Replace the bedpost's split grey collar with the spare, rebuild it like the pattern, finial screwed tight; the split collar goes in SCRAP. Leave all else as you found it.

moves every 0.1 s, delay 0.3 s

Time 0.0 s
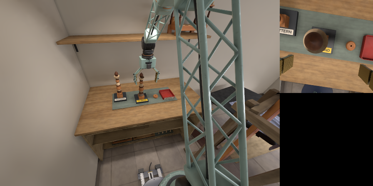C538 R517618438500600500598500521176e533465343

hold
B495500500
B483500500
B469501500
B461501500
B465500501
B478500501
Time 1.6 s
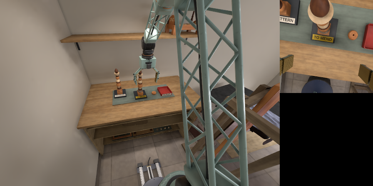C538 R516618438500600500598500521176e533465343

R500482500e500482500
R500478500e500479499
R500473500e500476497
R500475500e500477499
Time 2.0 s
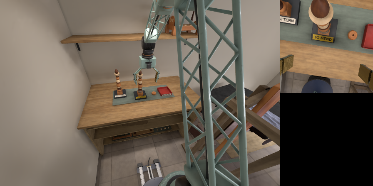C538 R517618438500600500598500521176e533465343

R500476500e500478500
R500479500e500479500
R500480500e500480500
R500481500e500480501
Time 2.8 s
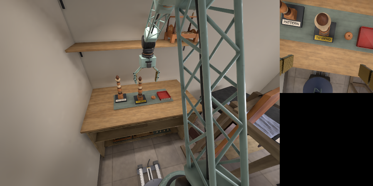C538 R517616438500600500598500521176e533464342

R500479500e500478500
R500478500e500478500
R500478500e500478500
R500479500e500478500
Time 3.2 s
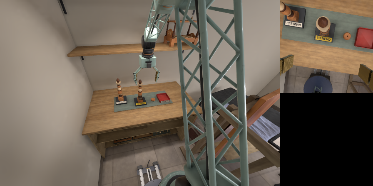C538 R517616438500600500598500521176e533465342

R500479500e500478500
R500480500e500479501
R500484500e499480503
R500491500e499487503
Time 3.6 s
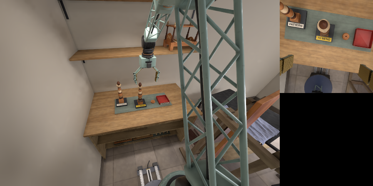C538 R517616438500600500598500521176e533465342

hold
R500500500
hold
hold
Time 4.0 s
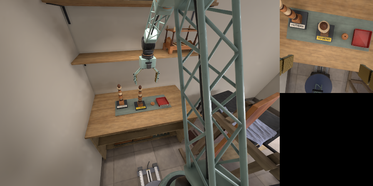C538 R517618438500600500598500521176e533465343

hold
R498505502500500500460
R496512504500500500460
R492522507500500500460
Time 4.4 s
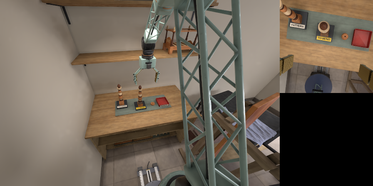C538 R517618438500600500598500521176e533465343

R489530510500500500460
R486538512500500500460
R485542514501500500460
R486540513501500500460
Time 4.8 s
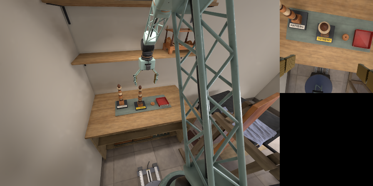C538 R515623439500600500598500521162e532468347

R488534511501500500460
R491525508501500501460
R494516505502500501470
R498507502
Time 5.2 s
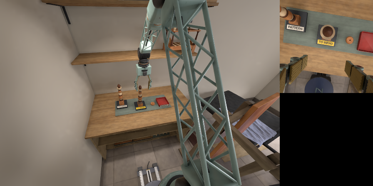C539 R509639445501600499598500521104e527478358

hold
hold
hold
R499500506
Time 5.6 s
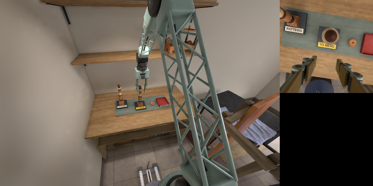C538 R506647447500600500598500521060e525482363

R497501513
R495502524
R494503531500500500490
R494503533
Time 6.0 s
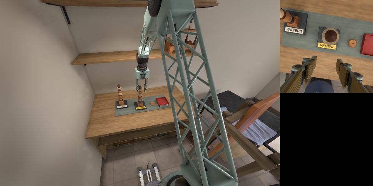C538 R506647448500600501598500521060e525483363

R494503530
R494502524501500500500
R496501516
R498500508
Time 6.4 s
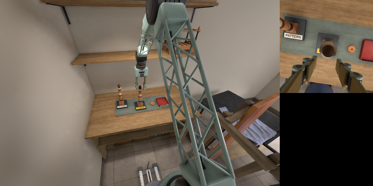C539 R504648459500600499598500521054e524490370

hold
hold
R500500500501500500474
hold
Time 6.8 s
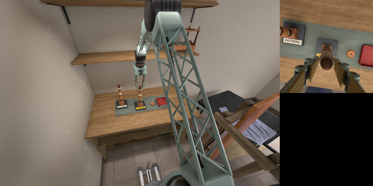C539 R503649467500600499598500521050e523495374

hold
hold
hold
hold
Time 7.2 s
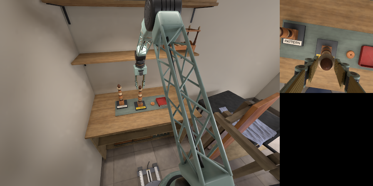C538 R503648467500600500598500521046e523494374

hold
hold
R500500500500496500500
R500500500500489500500
R500500500500477500500
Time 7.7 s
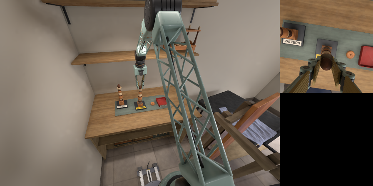C538 R503648467500600500598500521033e523494374

R500500500500465500500
R500500500500459500500
R500500500500458500500
R500500500499459500500
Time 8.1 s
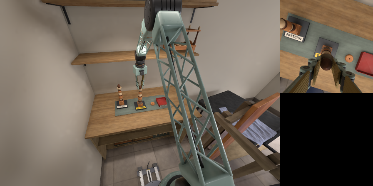C538 R503648467500600500590500543033e523494374

R500500500499459500500
R500500500500458500500
R500500500500458500500
R500500500500459500500
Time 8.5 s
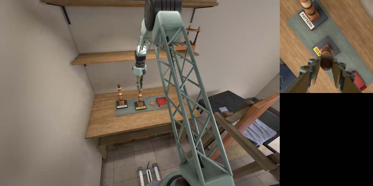C538 R503648467500600500550500587033e523494374

R500500500500459500500
R500500501500458500500
R500500501500458500500
R500500501500459500500
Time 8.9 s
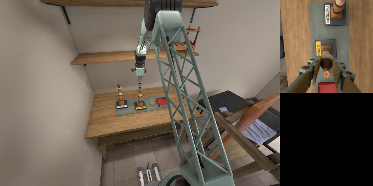C538 R502648467500600500492500600033e523494374

R500500501500459500500
R500500501500458500500
R500500501500458499500
R500500501500459499500
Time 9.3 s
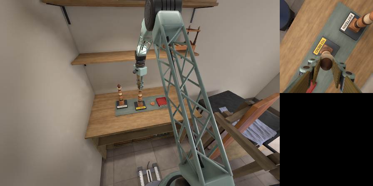C538 R502648467500600500431500572033e523494374

R500500501500461500500
R500500501500465500500
R500500501500475499500
R500500501500487500500
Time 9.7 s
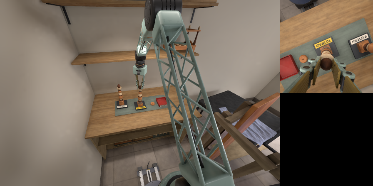C538 R503648467500600500402500521033e523494374

hold
hold
hold
R500500501500505499511
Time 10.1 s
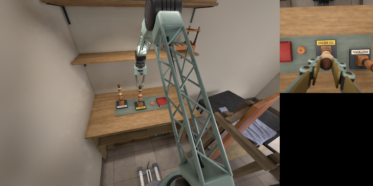C538 R503648467500600500400500497033e523494374

R500500501500512499500
R500500501500524500500
R500500501501536500500
R499500500500542500500
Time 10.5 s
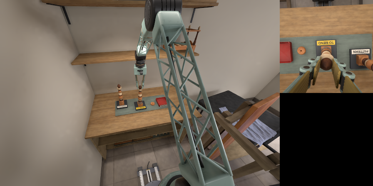C538 R503648467500600500400500504034e523494374

R499500500500543500500
R500500500500542499500
R500500500500542499500
R500500500500542500500
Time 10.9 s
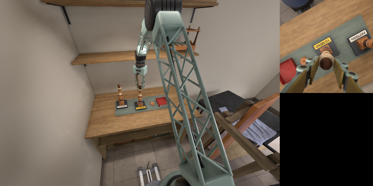C538 R502648467500600500413500550044e523494374

R501501500500542500500
R501500500500542500500
R499500500500542500500
R499500500500542500500
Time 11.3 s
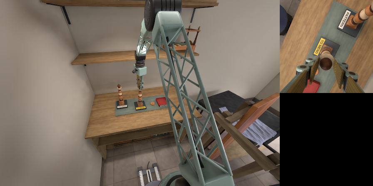C538 R503648467500600500458500591045e523494374

R500500500500542500500
R500500500500542500500
R500500500500542500500
R500500500500541500500
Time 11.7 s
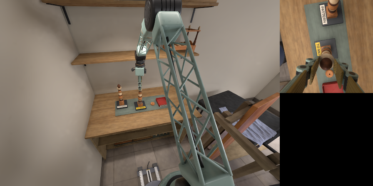C538 R502648467500600500518500598044e523494374

R500500500500541500500
R500500500500542500500
R500500500500542500500
R500500500500542500500
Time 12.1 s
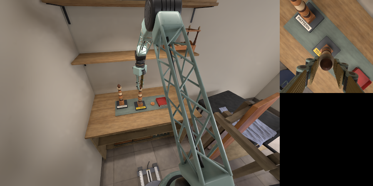C538 R503648467500600500576500565044e523494374

R500500500500542500500
R500500500500542500500
R500500500500542500500
R500500500500542500500
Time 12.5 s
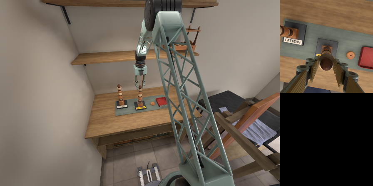C538 R503648467500600500599500516044e523494374

R500500500500542500500
R500500500500542500500
R500500500500542500500
R500500500500541500500
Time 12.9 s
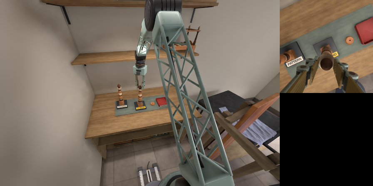C538 R503648467500600500590500456044e523494374

R500500500500541500500
R500500500500542500500
R500500500500542500500
R500500500500542500500
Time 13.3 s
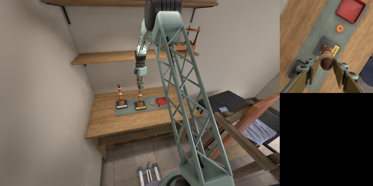C538 R503648467500600500549500413044e523494374

R500500500500542500500
R500500500500542500500
R500500500500542500500
R500500500500542500500
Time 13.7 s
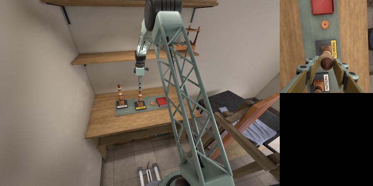C538 R503648467500600500489500401044e523494374

R500500499500542500500
R500500500500539500500
R500500500500535500485
R500500500500522500500
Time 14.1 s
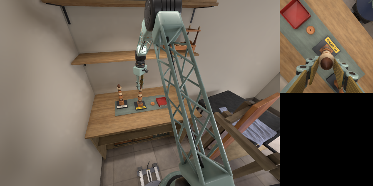C538 R503648467500600500434500425044e523494374

R500500500500505500500
R500500500500485500500
R500500500500469500500
R500500500500460500494
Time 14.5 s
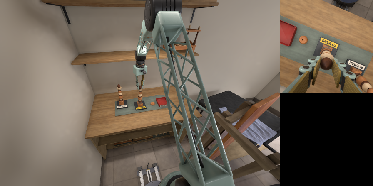C538 R503648467500600500410500457034e523494374

R500500500500457500500
R500500500500457500500
R500500500500458500500
R500500500500458500500
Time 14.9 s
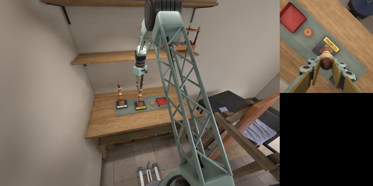C538 R503648467500600500437500422034e523494374

R500500500500458500500
R500500500500458500500
R500500500500458500500
R500500500500458500500
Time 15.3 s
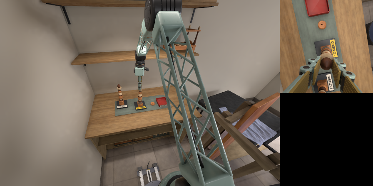C538 R503648467500600500494500400034e523494374

R500500501500458500500
R500500501500458500500
R500500501500458500500
R500500501500458500500
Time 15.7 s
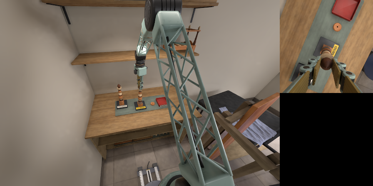C538 R503648467500600500552500415034e523494374

R500500501500458500500
R500500501500458500500
R500500501500458500500
R500500501500458500500
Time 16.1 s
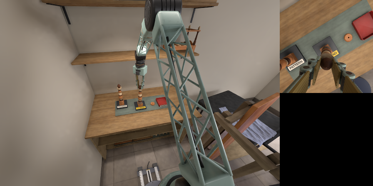C538 R503648467500600500592500460034e523494374

R500500501500458500500
R500500501500458500500
R500500501500458500500
R500500501500458500500
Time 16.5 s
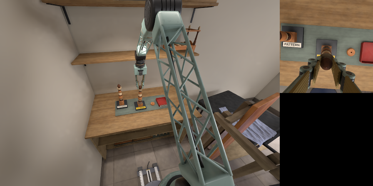C538 R503648467500600500596500528034e523494374

R500500501500458500500
R499500501500458500500
R499500501500458500500
R500500501500458500500
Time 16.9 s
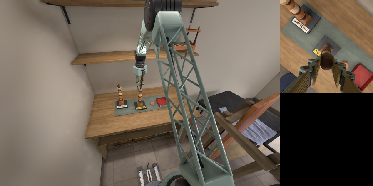C538 R503648467500600500569500573034e523494374

R500500501500458500500
R500500500500458500500
R499500500500458500500
R499500500500458500500
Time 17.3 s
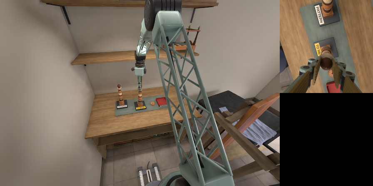C538 R503648467500600500507500600034e523494374

R500500500500458500500
R500500500499458500500
R500500500499458500500
R499500500500458500500
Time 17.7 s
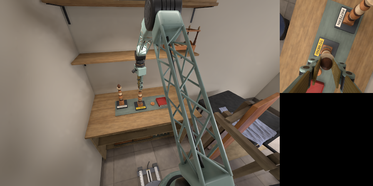C538 R503648467500600500455500589034e523494374

R499500500500458500500
R500500500500459500500
R500500500500462500500
R500500500500469500500
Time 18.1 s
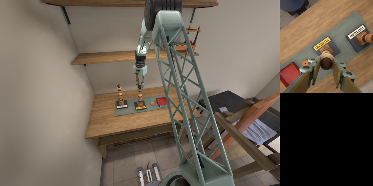C538 R503648467500600500412500547034e523494374

R500500500500483500500
hold
hold
R500500500500504500510
